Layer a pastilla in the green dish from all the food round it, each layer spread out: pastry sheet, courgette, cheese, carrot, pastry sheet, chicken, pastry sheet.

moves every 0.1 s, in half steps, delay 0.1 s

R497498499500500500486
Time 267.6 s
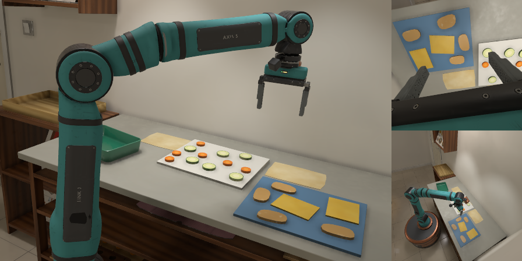C520 R562571498500600500408500540110

R486502512
R471512532500500500473
R451522558
R433532580499502498486
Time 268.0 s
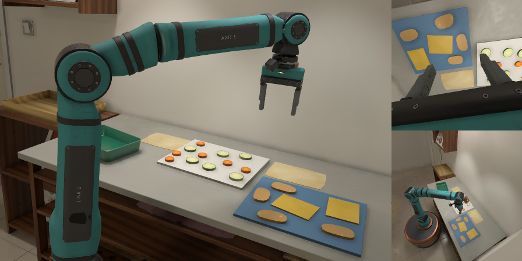C520 R559573503500600500408500540081

R423540592
R417542599502502499486
R417542599502502499500
R416544602502502499486
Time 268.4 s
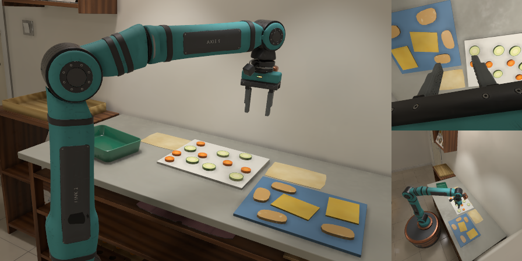C520 R546581519501600499409501541053

R416544602
R416542602502502499485
R416542602
R416542600
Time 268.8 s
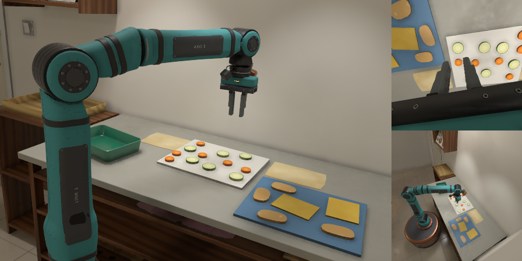C520 R534587535501600499409502542024

R416542602
R416544602501502502500
R418544601
R418542601
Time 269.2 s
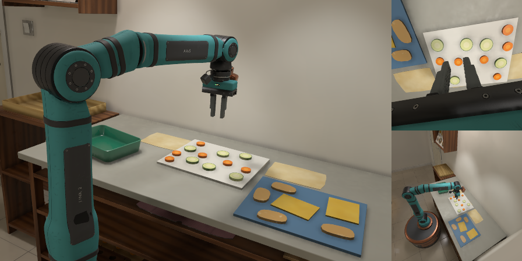C520 R519596554501600499410502543024

R418542601
R418544601502502499500
R418544601
R416542602
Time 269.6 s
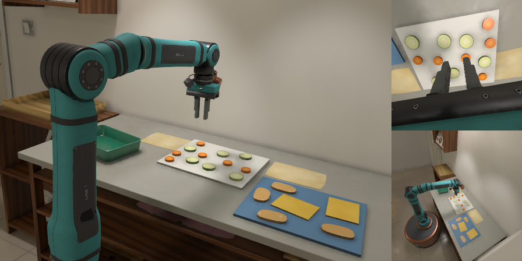C520 R505604572502600499410502544024

R416542602
R417542603501502502500
R418542601
R419544603
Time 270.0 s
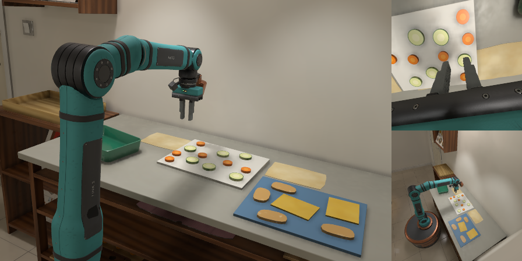C520 R491611589502600499410502544024

R418544601502502499500
R419544603
R418542601
R419542603
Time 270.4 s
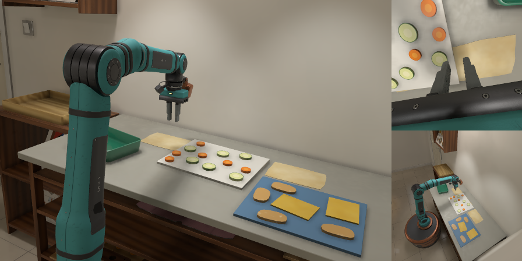C520 R478619607502600499411503545024

R419544603501502502500
R419544603
R420544600500502500500
R420542600
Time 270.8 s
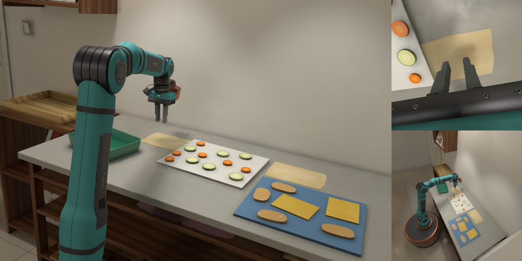C520 R464627625502600498411503546024

R425538593502502499500
R436532578
R455522553
R476510528
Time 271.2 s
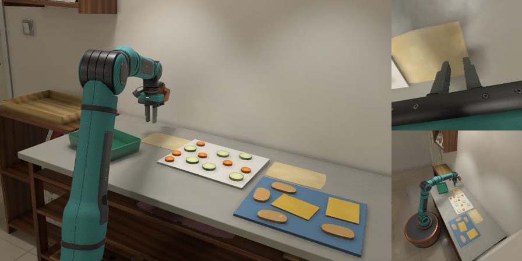C520 R454633638503600499411503546024

hold
hold
hold
hold
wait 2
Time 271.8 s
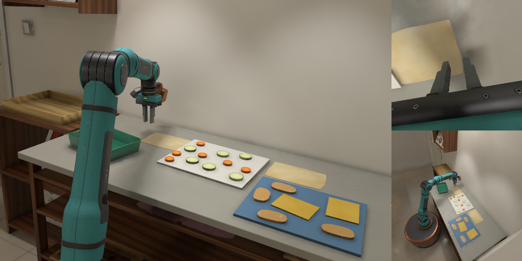C520 R452634640503600499412503546024

R503496496
hold
hold
R503496496
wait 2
R501502497
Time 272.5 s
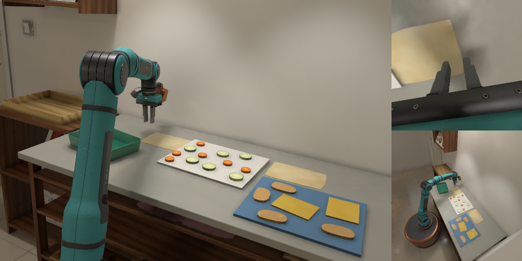C520 R452633640503600499412503547024

R500524496
R500552496498498501500
R502570495498496501500
R502574495500494500500
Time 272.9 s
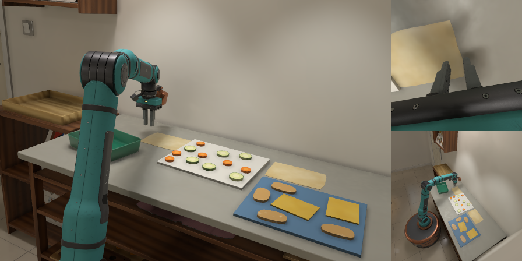C520 R452641640502600498411503546024

R500562496
R500544496
R501524497
R501508497501500502500
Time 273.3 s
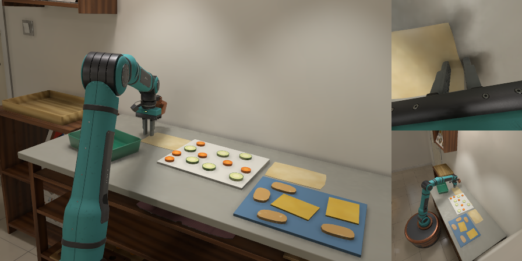C520 R452650639503600499410503544024

R501500497
hold
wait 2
R502500499500498500500
R502502499
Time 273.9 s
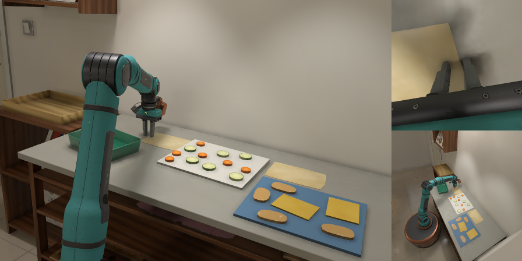C520 R452650639502600499410502544024

hold
R501502497
R501502497
R501502497
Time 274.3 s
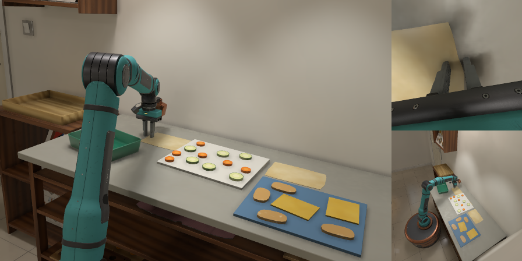C520 R452651640502600499410502543024

hold
hold
R503500496500500500492
R505500497499500498500
R509500496499500498488
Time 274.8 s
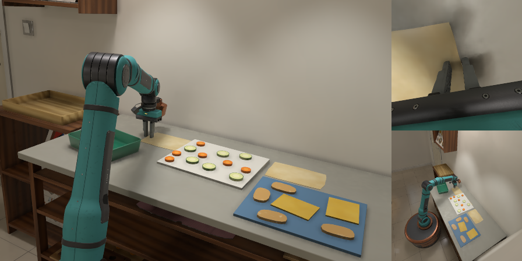C520 R452651639502600499410503543017

R509500496499500498500
R510502493498500496495
R510502493
R510502493498500496500
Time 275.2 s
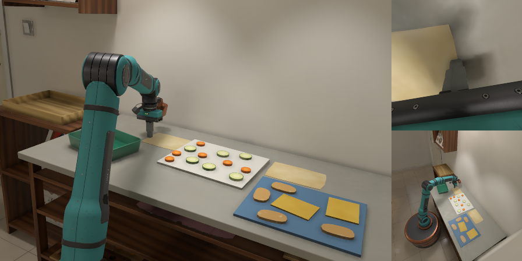C520 R454651639504600498410504543000

hold
hold
hold
hold
R499492498503500505509
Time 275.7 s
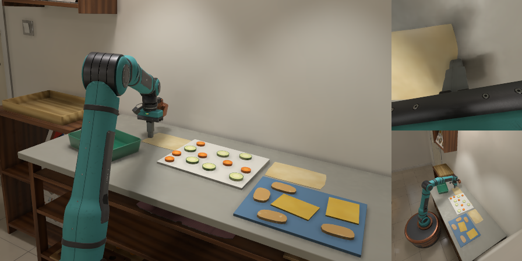C520 R454651638505600497410506543000

R497480499504500509516
R496466500504500509500
R494454501503500505509
R492440502500500500500
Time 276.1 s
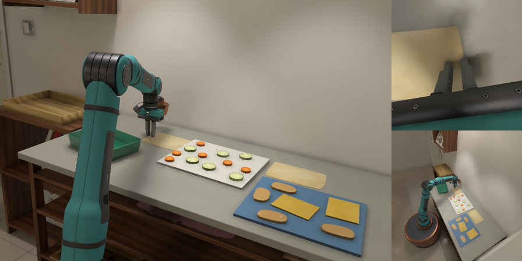C520 R454649639501600499410502543016

R492432502
R492432502
R494442501499500498500
R496462500
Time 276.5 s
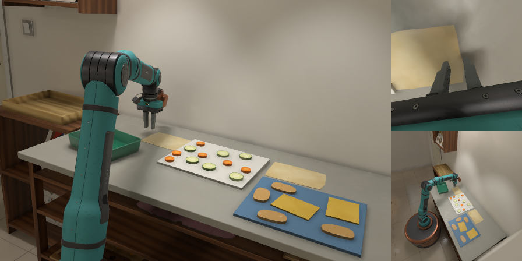C520 R453639639501600499410502543025

R499480498499500498500
hold
hold
hold
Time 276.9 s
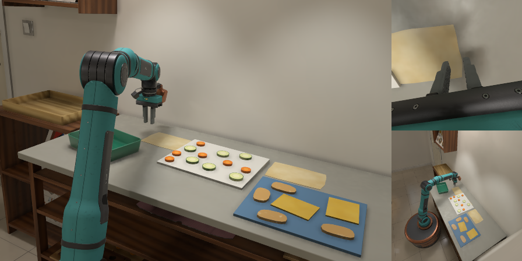C520 R452634640502600499410503543025

R504522504500504500500
R509548509502506499500
R510570511502508499500
R508572507500508500500
R504560503501506502500
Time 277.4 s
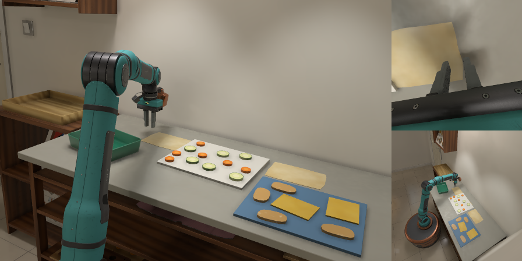C520 R453643641503600499411503546025

R503542501
R501528497
R501518497
R501510497
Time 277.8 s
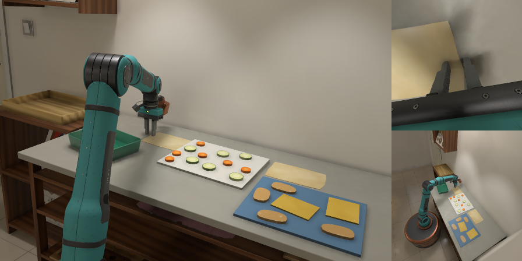C520 R454650642502600499412502548025

hold
R501500497
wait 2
R503500496499500498492
R504500496
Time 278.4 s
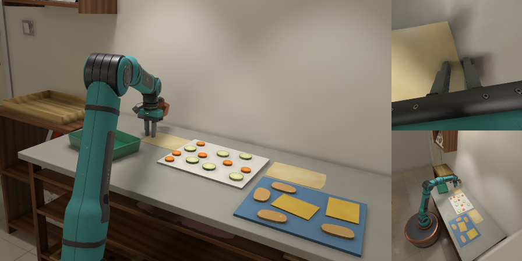C520 R454651642502600499412502548025

R508500494499500498488
R510500493499500498500
R510502493498500496495
R510502493
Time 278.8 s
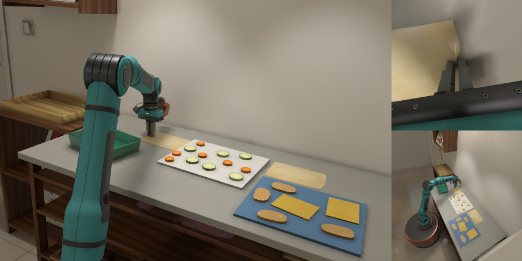C520 R455651641503600499412503548008

R508502494498500496500
hold
hold
hold
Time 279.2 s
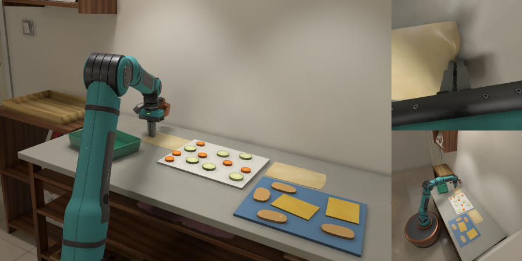C520 R456651640505600498412506548003

R512486492
R522468485
R534446479
R543432474
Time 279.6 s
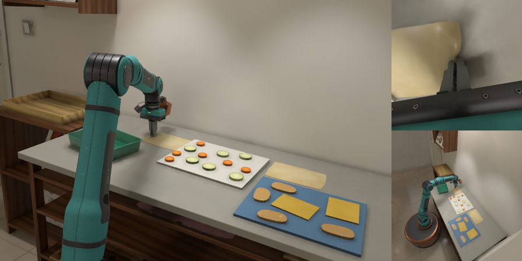C520 R458649639505600497412506548003

R548426472
R549426473
R548426472
R549424473
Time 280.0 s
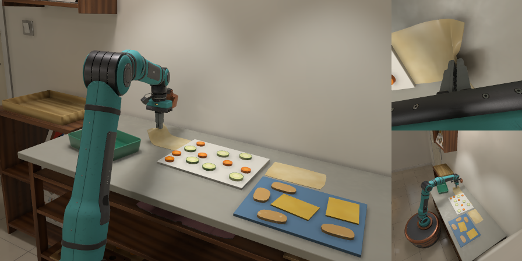C520 R466637635505600498412505548003

R548424472
R548426472
R548424474
R543422474
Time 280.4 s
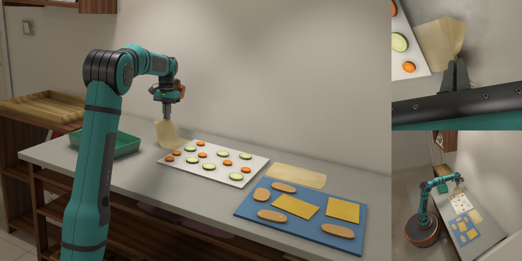C520 R475623630505600498412505548003

R535418480
R526412485
R513402491500502500500
R505390493500504500500
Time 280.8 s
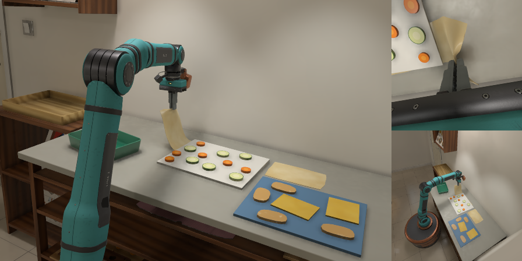C520 R479611628505600498412506548003

R495382480501506502500
R484380463501508502500
R471402432501508502500
R457432405501506502500
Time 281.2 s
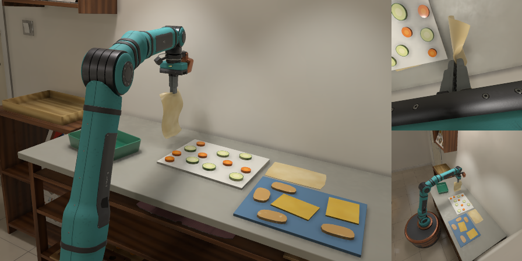C520 R478591624504600498414505551003

R449464384501506502500
R445482375501506502500
R443494372501506502500
R443498372499506503500
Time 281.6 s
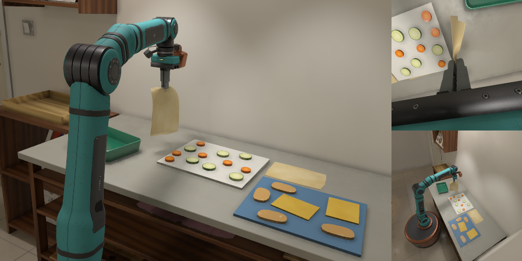C520 R470585605503600499416504554003

R443498372500506504500
R444498374500508504500
R447498379
R452498390501506502500
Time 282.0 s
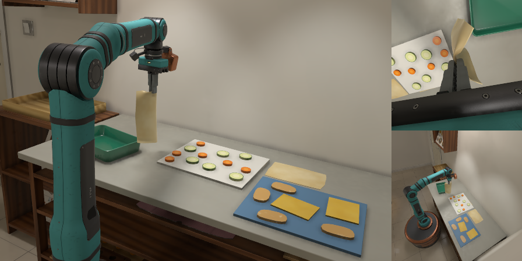C520 R459586581501600499418502558003

R460498410501506502500
R471498432501508502500
R482498460
hold
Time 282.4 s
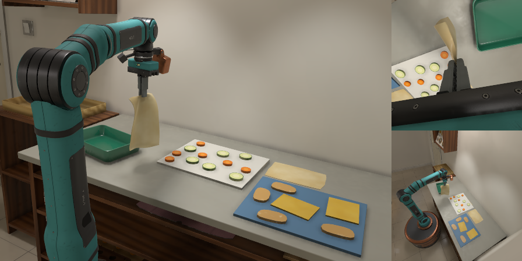C520 R453586569501600500420501561003

R496496493
hold
hold
hold
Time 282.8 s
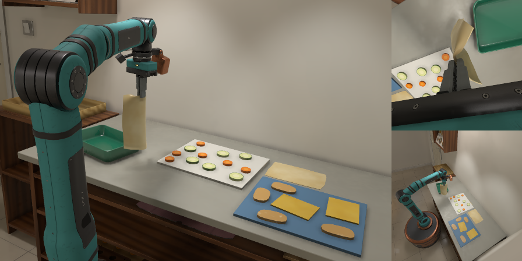C520 R453585568500600499421501561003

hold
R499498498
hold
R496498497
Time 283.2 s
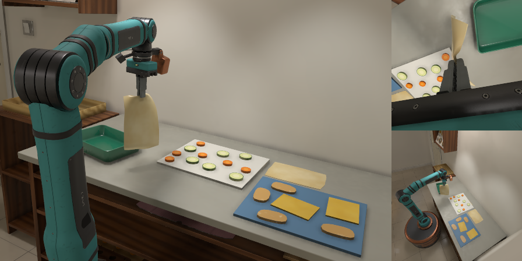C520 R453585568500600500421501561003

hold
hold
hold
hold
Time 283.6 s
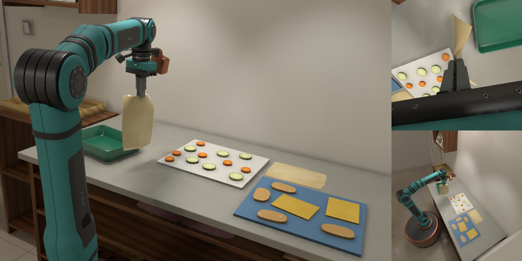C520 R452585568500600500421501561003

hold
hold
hold
R497514499
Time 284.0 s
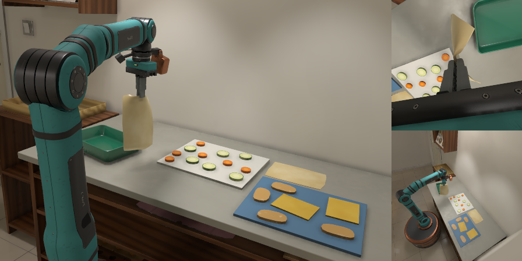C520 R452585568500600500421501561003

R491534500
R475556508
R456564520
R436554538
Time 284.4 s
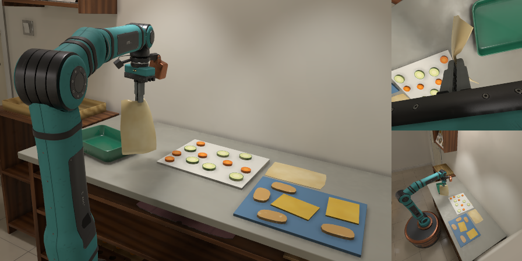C520 R449593570501600499421501561003

R423536552501500502500
R415524558
R412522561
R416532560
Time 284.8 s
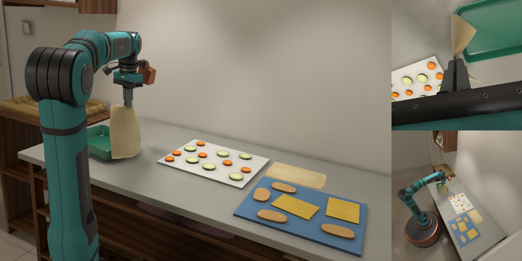C520 R437599578501600499421501561003

R419544558
R426558552
R428564549
R432570547
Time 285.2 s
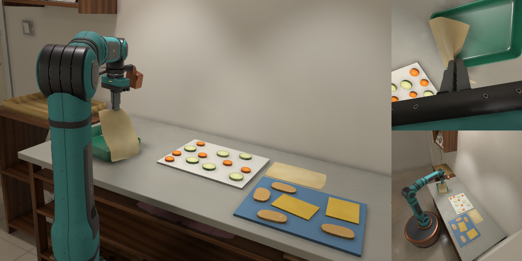C520 R422609589500600499421501561003

R434572546
R435574545
R437576544
R440578541
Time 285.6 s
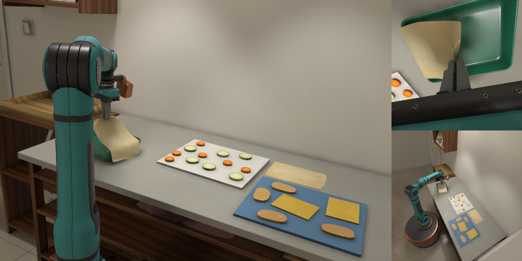C520 R412620597500600499421501561003

R443582542
R443582539
R445582538
R446578536
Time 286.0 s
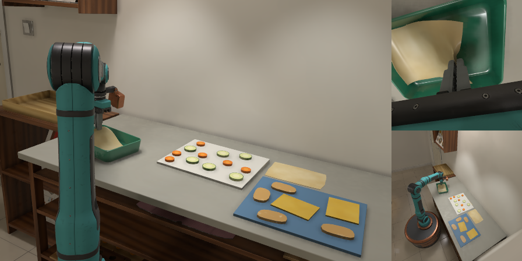C520 R403634604500600499421501561003

R452572533
R462558528
R474540520501498502510
R485522510501498502509
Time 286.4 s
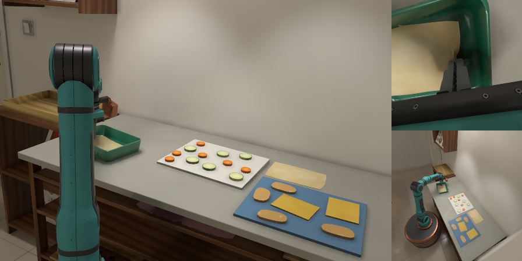C520 R394647610500600499421500561009

R491508504501500502515
hold
hold
R499496498
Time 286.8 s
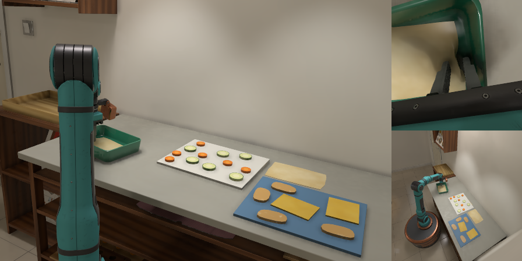C520 R393648611499600500421500561024

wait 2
R505472497
R514446497502500499507
R542424495
R572422493500500500507
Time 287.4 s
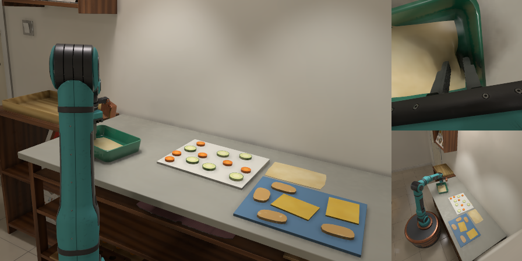C520 R394645611499600500421500561031

R603440491
R620464490500500500507
R630482487
R632490486501500497507
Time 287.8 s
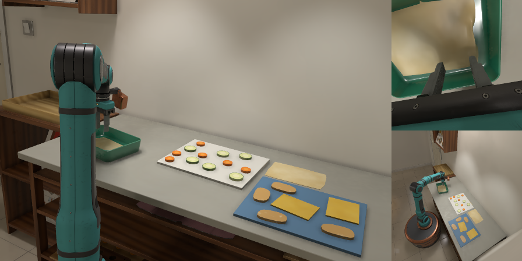C520 R408635610499600500421499561045

R634496487
R634498487499500498507
R634498487
R634498487500500500507
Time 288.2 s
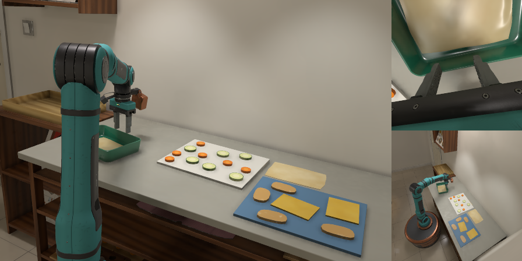C520 R433634608499600500421500561059

R635498489
R635498489
R635496489501500497500
R632496488
